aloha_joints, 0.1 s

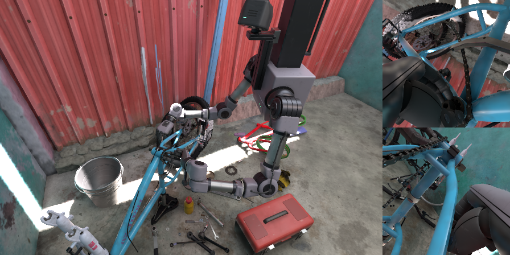R joints 25 -5 67 -128 64 105, 593 15 447, 24 34 -91, 41 81 42, 0, tips 14 40 123, 21 49 125, 5 49 125, -11 41 60, -27 38 55. L joints 5 26 93 -92 58 -8, 549 204 542, 92 -38 3, 30 76 57, 23, tips 24 -27 124, 22 -65 124, 5 -66 124, -12 -43 56, -28 -40 52. Torso joints 102. Base. Camera 444 940 1335, -2 -77 -64, -100 1 1
[0.086, 0.452, 1.625, -1.600, 1.015, -0.142, 0.24, 0.024, -0.027, 0.124, 0.022, -0.065, 0.124, 0.005, -0.066, 0.124, -0.012, -0.043, 0.056, -0.028, -0.040, 0.052, 0.436, -0.092, 1.177, -2.239, 1.110, 1.832, 0.00, 0.014, 0.040, 0.123, 0.021, 0.049, 0.125, 0.005, 0.049, 0.125, -0.011, 0.041, 0.060, -0.027, 0.038, 0.055, 0.102, 0.000, 0.000, 0.000]

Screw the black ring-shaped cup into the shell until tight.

[0.139, 0.425, 1.590, -1.675, 1.031, -0.168, 0.09, 0.021, -0.067, 0.106, 0.021, -0.047, 0.118, 0.005, -0.049, 0.116, -0.012, -0.043, 0.056, -0.028, -0.040, 0.052, 0.402, -0.108, 1.222, -2.255, 1.110, 1.808, 0.01, 0.014, 0.043, 0.122, 0.021, 0.052, 0.125, 0.005, 0.048, 0.124, -0.011, 0.041, 0.060, -0.027, 0.038, 0.055, 0.102, 0.000, 0.000, 0.000]
